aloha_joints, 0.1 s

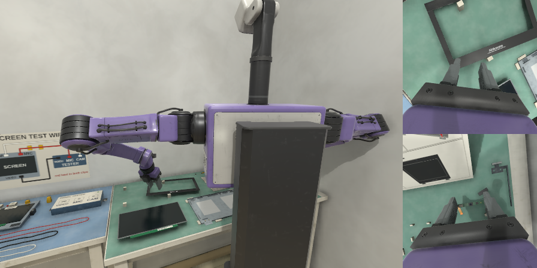R joints 91 76 58 114 48 45 22, 488 -317 65, 42 14 -90, 33 -94 0, 61. L joints 81 108 64 128 56 43 -7, 364 400 74, 39 -16 -91, -37 -93 0, 44. Torso joints 820. Base. Camera -531 214 538, 98 -6 -21, -6 -100 1
[1.422, 1.877, 1.119, 2.233, 0.986, 0.753, -0.121, 0.47, 1.587, 1.319, 1.005, 1.993, 0.844, 0.777, 0.381, 0.65, 0.820, 0.000, 0.000, 0.000]

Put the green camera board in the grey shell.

[1.422, 1.877, 1.119, 2.234, 0.985, 0.753, -0.120, 0.47, 1.573, 1.247, 1.011, 2.081, 0.694, 0.853, 0.567, 0.61, 0.820, 0.000, 0.000, 0.000]
